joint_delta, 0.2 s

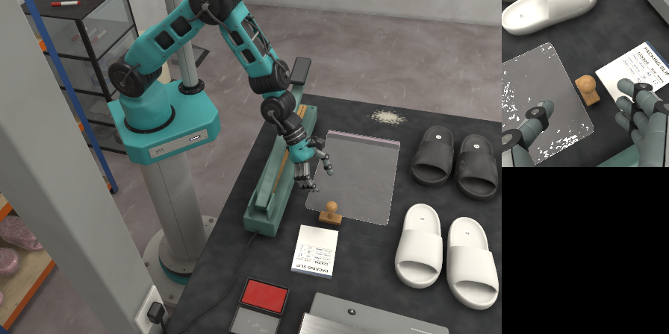R joints -41 44 114 14 -15 110, 501 329 142, 60 22 -77, 35 -94 1, 62, tips 0 -39 122, 19 38 123, 0 38 123, -19 38 123. Camera 1120 -118 989, -64 26 -72, 44 90 -7

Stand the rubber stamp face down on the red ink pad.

R501507496499496500499t500500500i500500500m500500500r500500500
